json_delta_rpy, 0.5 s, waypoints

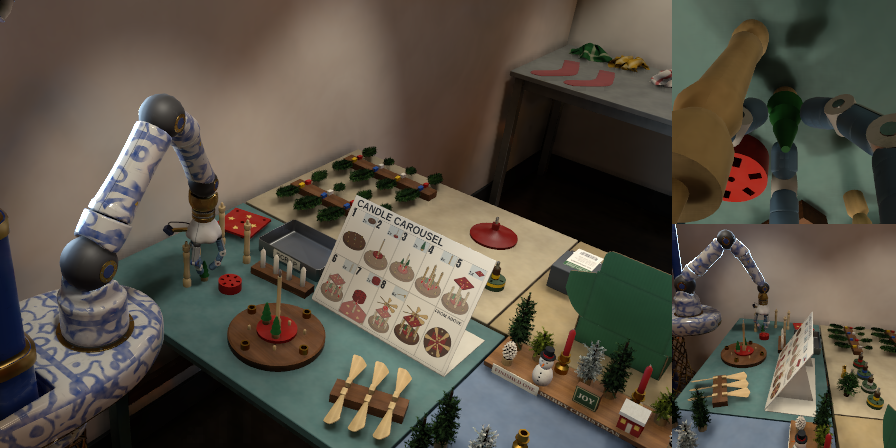R 482 121 788, 0 0 -100, 93 35 0, 24, tips 0 -20 147, 18 10 147, -17 10 147. Base. Camera -660 -1124 1937, 70 50 -51, 62 -78 9

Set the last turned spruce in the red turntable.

{"arm": {"position": {"x": -0.1, "y": -0.1, "z": -3.6}, "grip": 0.00, "thumb": {"thumb_x": 0.0, "thumb_y": 9.8, "thumb_z": 0.0}, "index": {"index_x": -7.9, "index_y": -4.7, "index_z": 0.1}, "middle": {"middle_x": 7.9, "middle_y": -4.7, "middle_z": 0.1}}}
